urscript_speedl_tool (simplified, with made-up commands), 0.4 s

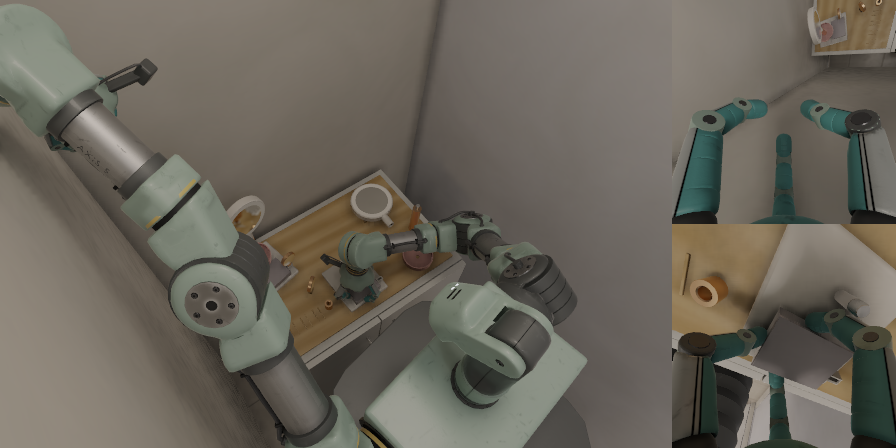R 36 1230 530, -1 100 0, 82 0 57, 52, tips 0 -26 142, 36 10 144, -37 10 144. L -321 492 448, -13 89 44, 84 34 -43, 40, tips 0 28 147, 24 -14 146, -24 -14 147. Base. Camera 1265, -1 86 52, 100 2 0

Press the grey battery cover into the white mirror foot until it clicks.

right: speedl(in_tool([0.000, -0.003, -0.017, 0.00, 0.00, 0.00]), a=5)
right: rq_move(189)
right: set_thumb([0.000, 0.000, 0.000])
right: set_index([0.000, 0.000, 0.000])
right: set_middle([0.000, 0.000, 0.000])
left: speedl(in_tool([0.000, -0.001, 0.003, 0.00, 0.00, 0.00]), a=5)
left: rq_move(183)
left: set_thumb([0.000, 0.000, 0.000])
left: set_index([0.000, 0.000, 0.000])
left: set_middle([0.000, 0.000, 0.000])
set_base([0.000, 0.000, 0.000])
